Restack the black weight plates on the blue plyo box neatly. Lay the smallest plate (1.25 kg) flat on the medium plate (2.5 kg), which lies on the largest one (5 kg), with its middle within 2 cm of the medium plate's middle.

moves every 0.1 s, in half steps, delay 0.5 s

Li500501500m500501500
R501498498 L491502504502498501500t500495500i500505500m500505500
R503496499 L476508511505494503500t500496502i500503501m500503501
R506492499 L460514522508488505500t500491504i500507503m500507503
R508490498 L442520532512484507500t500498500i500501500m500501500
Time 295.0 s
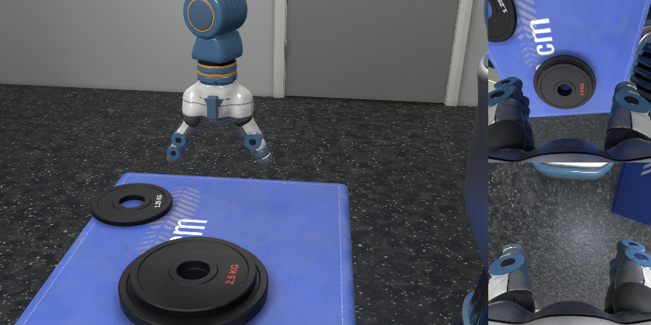C525 R636586517500600500401500517114t500428616i515570617m485570617e665469483 L491595467500600500599500483115t500572616i515429617m485429617e509466455

R510486499 L429524538514480509500t500494501i500505501m500505501
R511484498 L419528541517476511500t500489503i500510502m500510502
R514482497 L418530543518474513500t500503498i500499499m500499499
R517478496 L421530542518474513500t500501500i500500499m500500499
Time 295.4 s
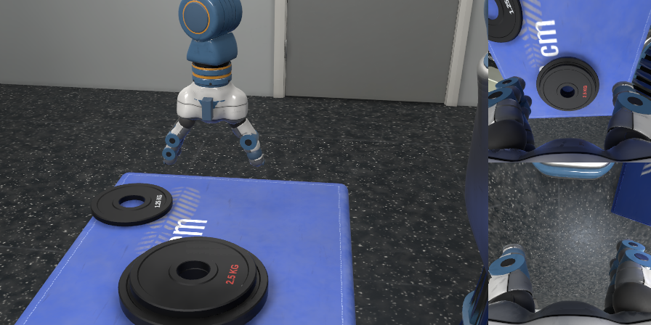C525 R637586517500600500401500517114t500428616i515570617m485570617e666468483 L486596469498600503599503488112t500568617i515433618m485433618e508469454

R518478497 L425530540519474515500t500496500i500503500m500503500
R518476497 L428530540520474513500t500503499i500497499m500498499
R518476497 L433530536520474513500t500497500i500502500m500502500
R518476497 L436530533519474515500t500506497i500495498m500495498
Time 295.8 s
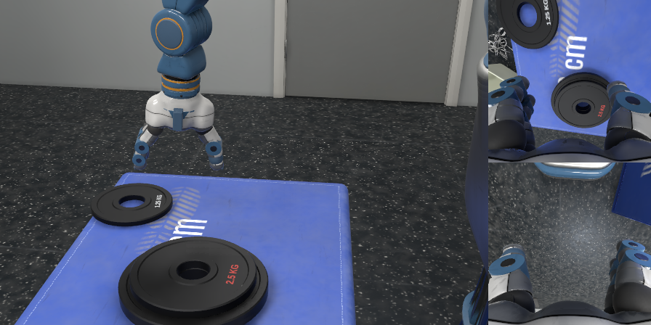C525 R640582516500600500401500517114t500428616i515570617m485570617e668465481 L469603478489598514599510506098t500560619i515440620m485440620e502479453

R519478496 L443530530519474515500
R518478497 L447530528518474513500
R517478496 L452530527518474513500
R514480497 L458530525519474515500
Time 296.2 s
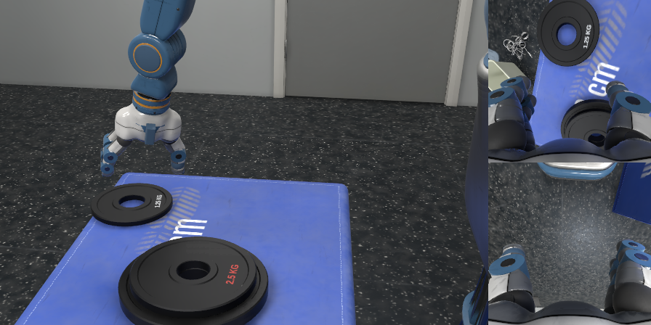C525 R644577516500600500401500517114t500428616i515570617m485570617e672461478 L453609487476594524595517527101t500562618i515438619m485439619e499492451

R513484499 L467528519519476512500
R511486498 L473526516515480510500
R508490498 L477526514509486508500
R506492499 L480528513
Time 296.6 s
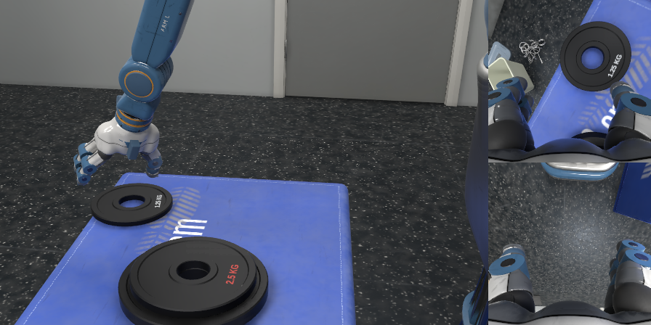C525 R647572515500600500401500517114t500428616i515570617m485570617e676458476 L441616494462588530585520548108t500566616i515435617m485435617e498505452

L487522509
L495508504
hold
hold
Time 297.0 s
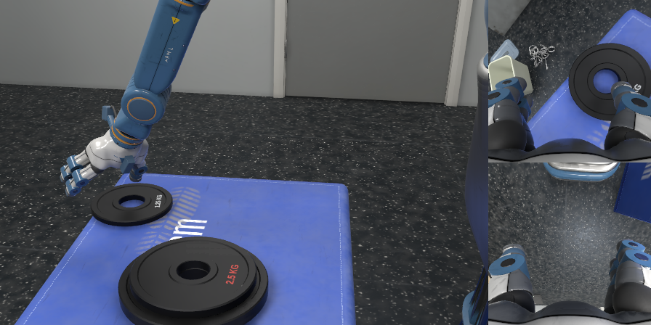C525 R650569514500600500401500517114t500428616i515570617m485570617e678456474 L435622497452581533576520562109t500567616i515435617m485435617e500517452

L500504500
L500522500503500502500
L500542500504500505500
L501546498
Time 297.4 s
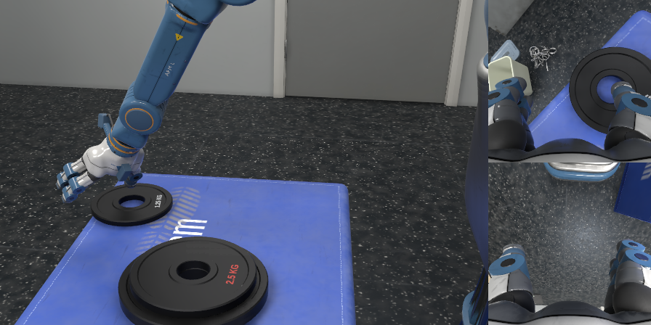C525 R650569514500600500401500517114t500428616i515570617m485570617e678455473 L433625499451581533575520563109t500567616i515435617m485435617e501521453

L502538501
L500528500
L502520501
L512514500
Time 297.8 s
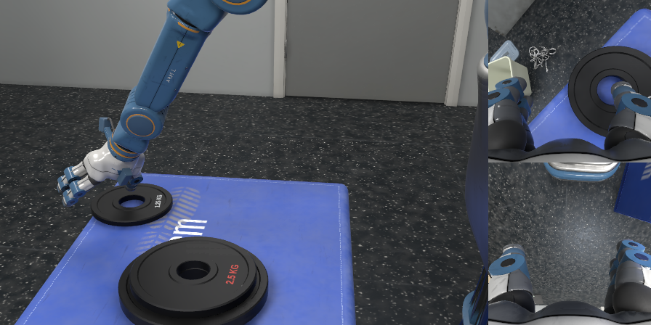C525 R650569514500600500401500517114t500428616i515570617m485570617e678455473 L433630498450579534575521563109t500567616i515435617m485435617e502528452

R499500502 L523512501499500502500
L536512499
L548512499497500501500
L558512499t500503499
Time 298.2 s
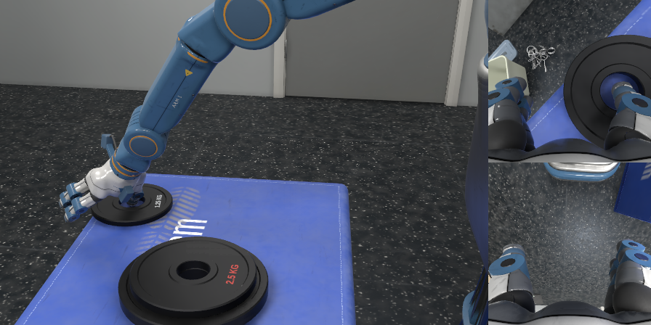C525 R650569514500600500401500517114t500428616i515570617m485570617e678455473 L433635498449579535575520563110t500568616i515435617m485435617e506536452

L571514500496500500500t500505498
L583514500496500500500t500507498
L587514501496500500500t500507497
L592514501t500508497
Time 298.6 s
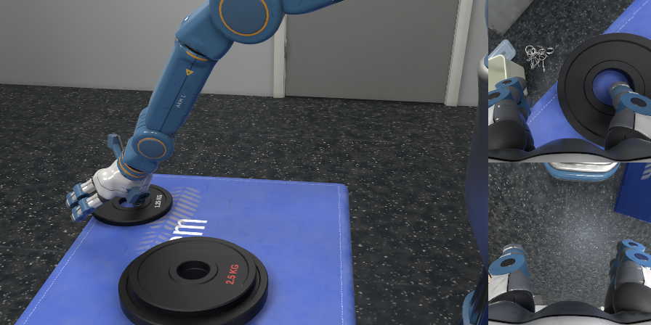C525 R650569514500600500401500517114t500428616i515570617m485570617e678455473 L438635499448578535574520564106t500563617i515435617m485435617e503531450

L592512501496500500500t500508497
L593512502
L591510503
L592510501496500502500t500506498
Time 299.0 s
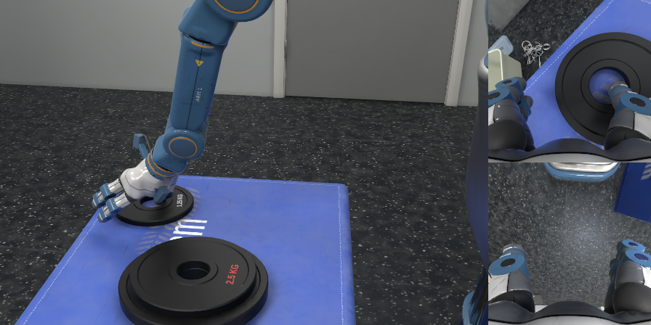C525 R650569514500600500401500517114t500428616i515570617m485570617e678455473 L452635499448578534573520566106t500564617i515435617m485435617e501524451

L590510500
L592510501t500505498
L592510501496500500500
L590510500t500503498
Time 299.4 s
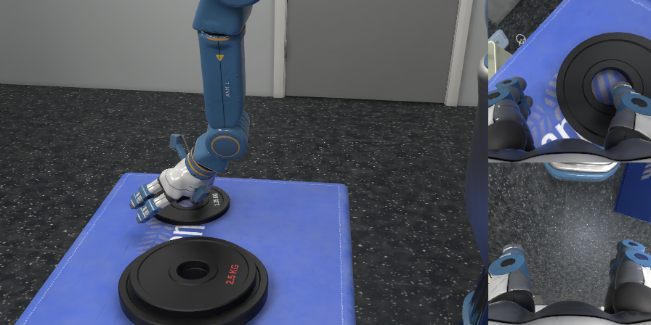C525 R650569514500600500401500517114t500428616i515570617m485570617e678455473 L470635499448579533572519567110t500567616i515435617m485435617e501521453

L590508500494500501500
L590508500t500502498
L592508501t500503499
L592508501494500501500t500503499
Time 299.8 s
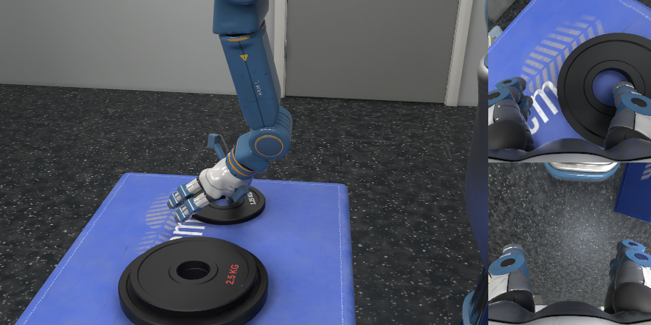C525 R650569514500600500401500517114t500428616i515570617m485570617e678455473 L487635499447578532570519569112t500569616i515435617m485435617e502521457

L593508499
L590508500
L588508499494502501500
L584508498494500501500
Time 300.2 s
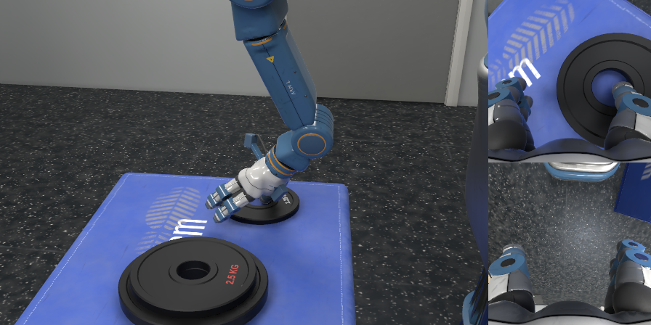C525 R650569514500600500401500517114t500428616i515570617m485570617e678455473 L504635500446578532569519570110t500567615i515435617m485435617e506524462

L577508499
L565508498
L555508499494502501500
L547508497
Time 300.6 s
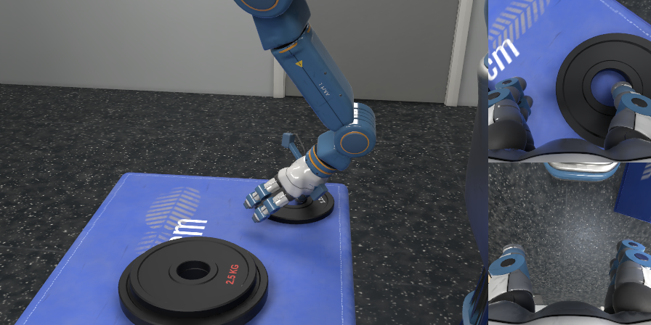C525 R650569514500600500401500517114t500428616i515570617m485570617e678455473 L522635500446578531568519571109t500567616i515435617m485435617e511528468

L540508497
hold
L514506497
hold
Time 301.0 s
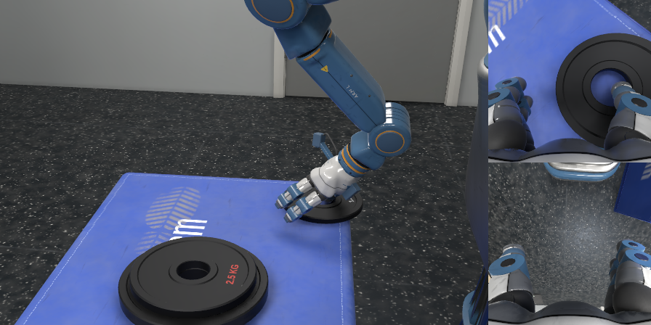C525 R650569514500600500401500517114t500428616i515570617m485570617e678455473 L534635500446578530567519572109t500567616i515435617m485435617e516533472

hold
L517486499495504504500t500496499i500506500m500506500
L531466500494504506500t500489500i500512500m500512500e509492515
L545454504496510514500t500489500i500512500m500512500
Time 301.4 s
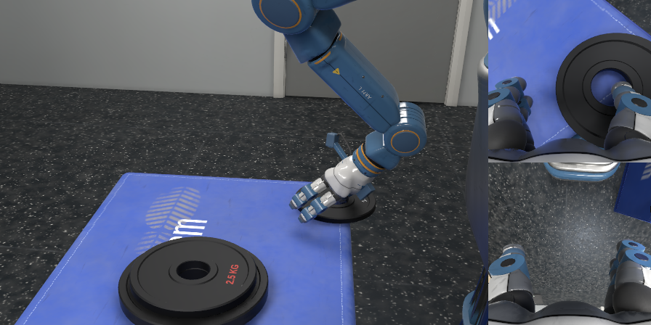C525 R650569514500600500401500517114t500428616i515570617m485570617e678455473 L538636500446578530566518573109t500567616i515435617m485435617e518534473

L555454506496514521500t500489500i500512500m500512500
L555468506493518526500t500489500i500512500m500512500
L552486504490522527500t500489500i500512500m500512500
L543498503487522528500t500489500i500512500m500512500
L538504503486522526500t500489500i500512500m500512500
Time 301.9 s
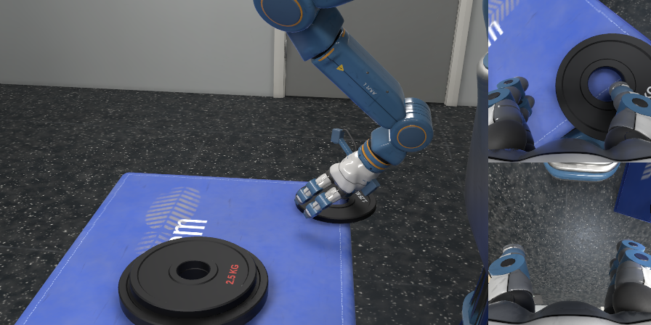C525 R650569515500600500401500517114t500428616i515570617m485570617e678455473 L542631500444577529567522571096t500560616i515442617m485442617e521533476

L534508502484520525500t500488500i500512500m500512500
L531510503484520525500t500488500i500512500m500512500
L529514502484520525500t500487500i500512500m500512500e567518521
L525516502484518525500t500491500i500507500m500507500e578512523
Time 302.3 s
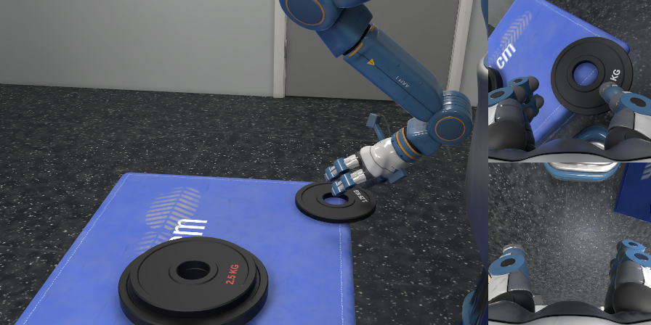C525 R650569515500600500401500517114t500428616i515570617m485570617e678455473 L554626501435568534571538559071t500548616i515455617m485455617e534537486

L522516502484516525500t500494498i500505499m500504499e582510521
L522518502481516526500t500497500i500502500m500502500e580510515
L519522500481516526500t500497499i500502499m500502499e579512510
L515522502481516526500t500492497i500506498m500506498e578514504
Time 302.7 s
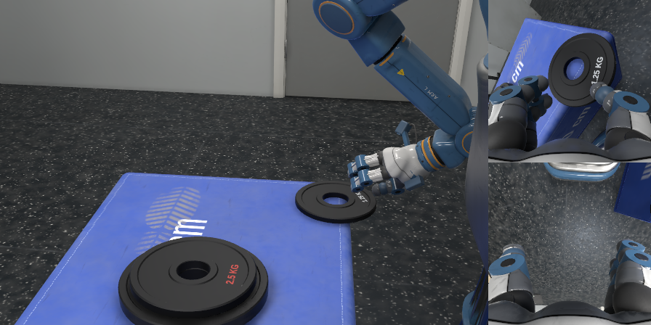C525 R650569515500600500401500517114t500428616i515570617m485570617e678455473 L561628502428558538569558542046t500536616i515467618m485467618e549542490

L511522502480514525500t500498500i500502500m500502500e575516498
L508522503480514525500t500498500i500502500m500502500e565516491
L501522503480512525500t500493497i500506498m500506498e550524484
L493524503478512527500t500501500i500499500m500499500
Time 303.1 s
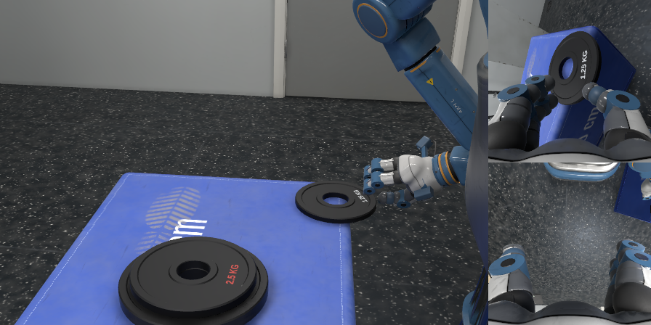C525 R650569515500600500401500517114t500428616i515570617m485570617e678455473 L566632502422548540560576525033t500528616i515473617m485473617e566544494

L477522507478512527500t500496499i500504499m500503499
L463520510480510525500t500504502i500499501m500499501
L452510508487506518500t500500501
L451500507492504509500t500496498i500503499m500503499
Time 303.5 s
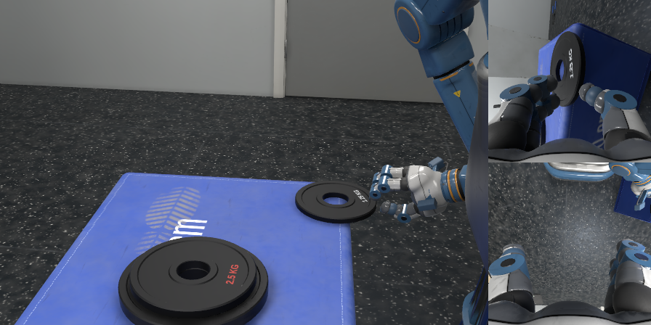C525 R650569515500600500401500517114t500428616i515570617m485570617e678455473 L568637503418538543545589507026t500525615i515475617m485475617e580548492

L468496506t500502501i500499501m500499501
Lm500499501
hold
hold
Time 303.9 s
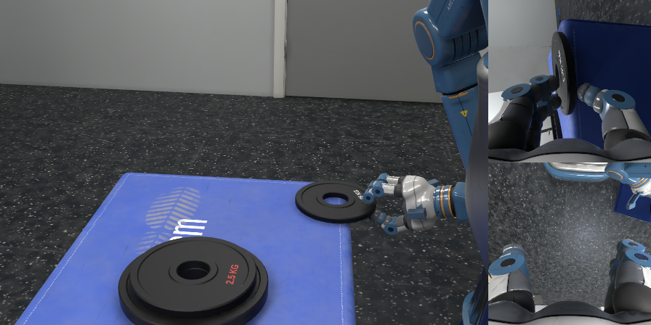C525 R650569515500600500401500517114t500428616i515570617m485570617e678455473 L562642504415529544527596490022t500523615i515478616m485477616e582554488

Lt500496500i500504500m500504500
L500498500m500505500
L500496500t500495500i500505500
L500494500t500495500i500505500m500505500
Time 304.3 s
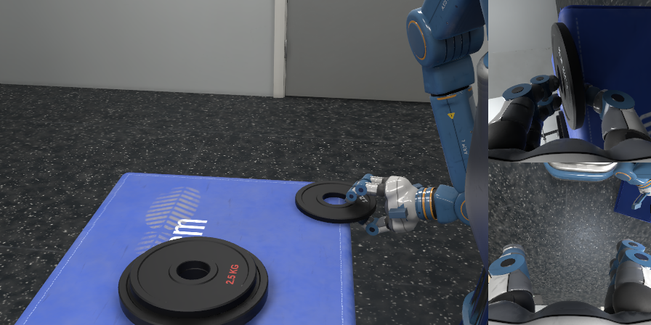C525 R650569515500600500401500517114t500428616i515570617m485570617e678455473 L557641505415527545524596487024t500524615i515477617m485477617e580553489

Lt500496500i500505500m500505500
L500496500t500501500i500505500m500505500
L500494500i500506501m500506500
L500492500i500507503m500507503
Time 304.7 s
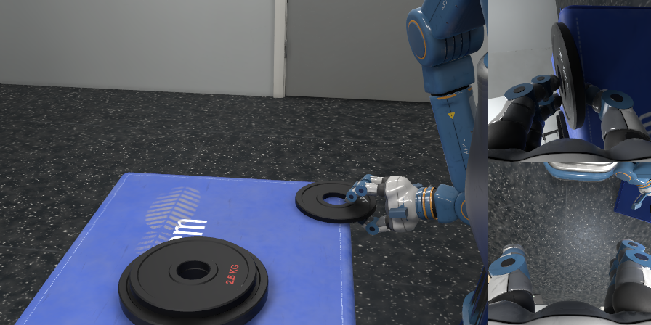C525 R650569515500600500401500517114t500428616i515570617m485570617e678455473 L557641505415528545524596487018t500521616i515480617m485480617e580553489

L499486502t500499499i500507501m500507502
L497474501i500508499m500508500
L496458502502500504500t500495498i500506497m500506497
L492444505504500505500t500489495i500507496m500507496
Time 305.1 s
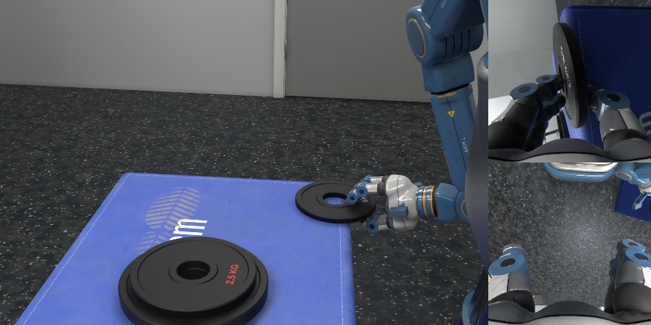C525 R650569515500600500401500517114t500428616i515570617m485570617e678455473 L557640505415528545524596487014t500522617i515485618m485485618e580552489

L486430503505500508500t500483491i500508494m500509493
L479418499505498510500t500478488i500510492m500511492e507442530
L468412487506496513500e527438529
L459412472508492514500t500481489i500511492e533442523
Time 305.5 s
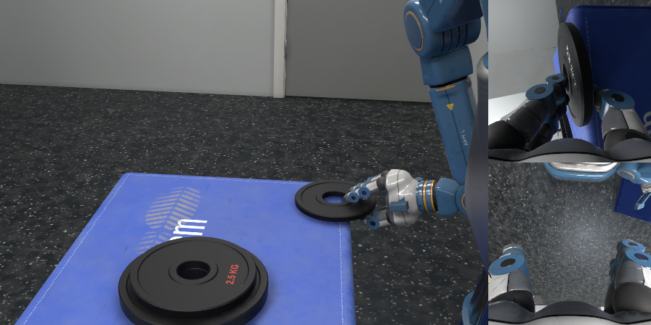C525 R650569515500600500401500517114t500428616i515570617m485570617e678455473 L556636505415527545524596487012t500526618i515493619m485491620e579548492

L449426454506486513500t500483491i500514491m500514491e514456516
L444444439504480509500m499516490e489472510
L443462426501476506500e492486505
L443470422502478504500e487496501
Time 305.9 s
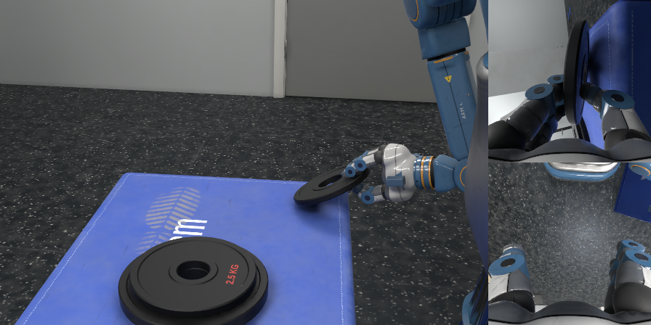C525 R650569515500600500401500517114t500428616i515570617m485570617e678455473 L552620505413520545518598491009t500523616i515492619m485492619e580536498

L445478418502480504500
L445484415501480506500
L447492415501482506500
L449494416502484504500
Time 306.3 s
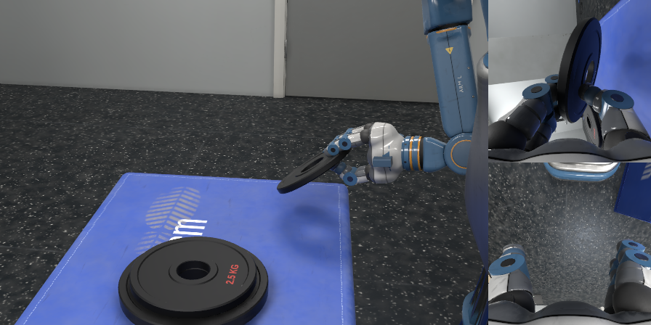C525 R650569515500600500401500517114t500428616i515570617m485570617e678455473 L540608492407516533515599494009t500523616i515492619m485491619e581527501

L450496414501486503500
L450498414501488503500
L450502414501488503500
L451504417500490504500m500516489e458544473
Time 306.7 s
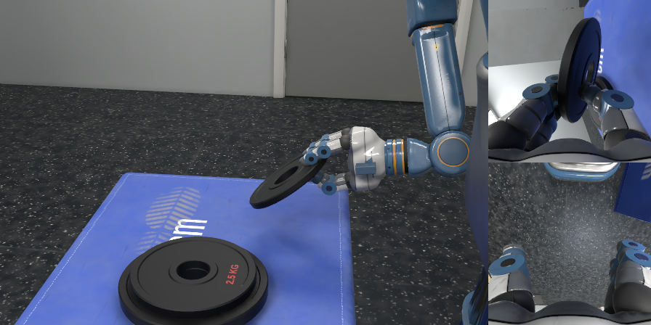C525 R650569515500600500401500517114t500428616i515570617m485570617e678455473 L528606475403515520515599497009t500523616i515492619m485491619e573530501

L455506425500492504500e451544469
L462506436e454538468
L471504453502498504500
L478502467
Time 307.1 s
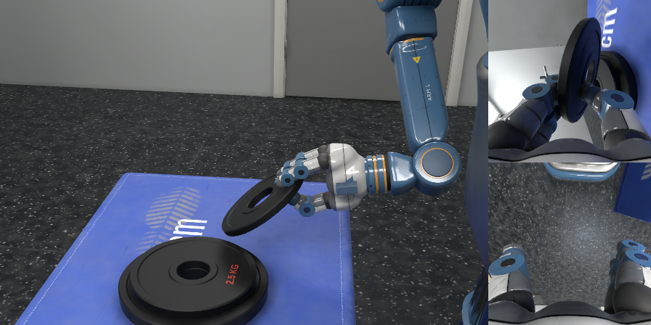C525 R650569515500600500401500517114t500428616i515570617m485570617e678455473 L516606456402516511516599498009t500523616i515492619m485491619e565536497

L487500483501498503500
L497496493
hold
hold
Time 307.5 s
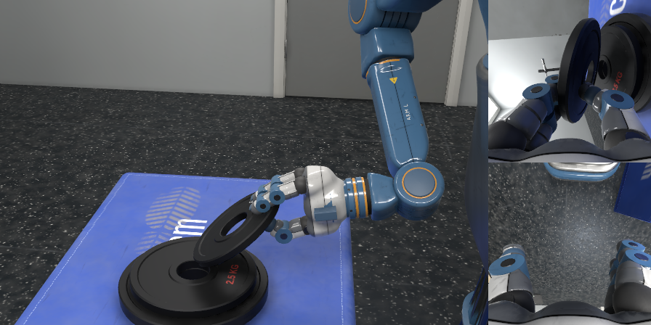C525 R650569515500600500401500517114t500428616i515570617m485570617e678455473 L507609442401515507515599499009t500523616i515492619m485492619e555544491

L501494498501500506500t500484492m499517488
hold
L500500500
L502512501500500500500
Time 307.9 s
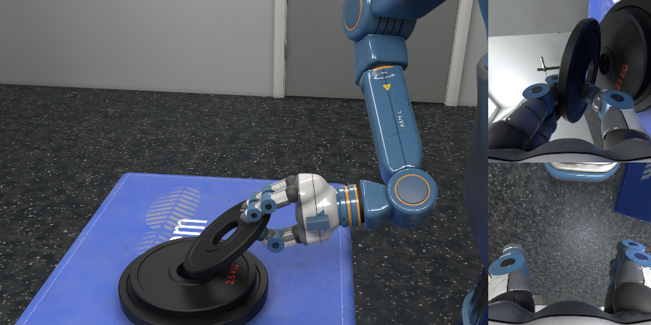C525 R650569515500600500401500517114t500428616i515570617m485570617e678455473 L506609440401516506516599499009t500523616i515492619m485492619e554545490

L503522499500500493500
L506530499500500488500
L510532499500500486500
L513534499498500485500
